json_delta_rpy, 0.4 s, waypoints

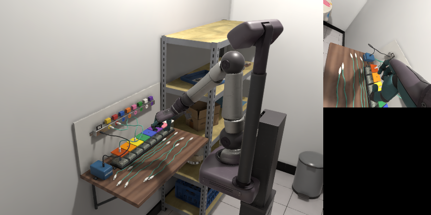R 452 20 1097, 28 0 -96, 60 78 18, 19, tips 17 22 107, 17 69 108, 7 44 74, -10 40 67, -21 39 60. Base. Camera -328 1153 1854, 51 -76 -41, -83 -56 0

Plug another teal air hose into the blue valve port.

{"arm": {"position": {"x": -27.5, "y": 35.9, "z": -64.5}, "rotation": {"roll": 11.0, "pitch": 10.9, "yaw": -13.3}, "grip": 0.16, "thumb": {"thumb_x": 0.4, "thumb_y": 2.9, "thumb_z": -0.1}, "index": {"index_x": -0.1, "index_y": -3.9, "index_z": 0.1}, "middle": {"middle_x": -0.5, "middle_y": -0.1, "middle_z": 0.2}, "ring": {"ring_x": 0.0, "ring_y": 0.0, "ring_z": -1.0}, "little": {"little_x": -0.2, "little_y": 0.1, "little_z": -0.1}}}
